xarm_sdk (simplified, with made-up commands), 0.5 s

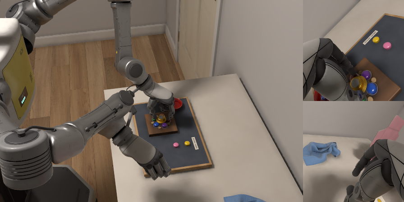R 601 -315 157, 35 -5 -94, 69 -67 29, 10, tips 17 32 122, 18 70 124, 7 46 80, -11 43 71. L 606 12 65, -1 -1 -100, -100 8 1, 21, tips 14 -25 134, 16 -76 135, 7 -47 80, -11 -44 71. Base. Camera 607 -1011 1082, -3 74 -68, 100 2 -2
right.set_servo_cartesian([600.8, -315.3, 156.8, 162.7, -11.2, 49.4])
right.set_gripper_position(82)
right.move_thumb(16.6, 31.9, 122.4)
right.move_index(17.8, 69.9, 123.7)
right.move_middle(7.2, 46.5, 79.7)
right.move_ring(-11.0, 43.3, 71.3)
left.set_servo_cartesian([605.5, 12.4, 64.9, 179.3, -0.9, -94.4])
left.set_gripper_position(168)
left.move_thumb(14.3, -24.8, 134.3)
left.move_index(16.1, -76.2, 135.5)
left.move_middle(6.8, -46.8, 79.9)
left.move_ring(-10.7, -43.6, 70.9)
base.move(0.0, 0.0, 0.0)

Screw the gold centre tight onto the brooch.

right.set_servo_cartesian([600.9, -315.3, 156.5, 162.7, -11.2, 49.4])
right.set_gripper_position(86)
right.move_thumb(16.2, 31.5, 122.4)
right.move_index(17.7, 69.7, 123.6)
right.move_middle(7.1, 46.6, 79.9)
right.move_ring(-11.0, 43.3, 71.4)
left.set_servo_cartesian([603.9, 13.3, 63.5, 180.0, 0.1, -86.6])
left.set_gripper_position(165)
left.move_thumb(14.1, -25.8, 134.2)
left.move_index(15.9, -75.9, 135.4)
left.move_middle(6.7, -47.0, 80.1)
base.move(0.1, 0.0, 0.0)
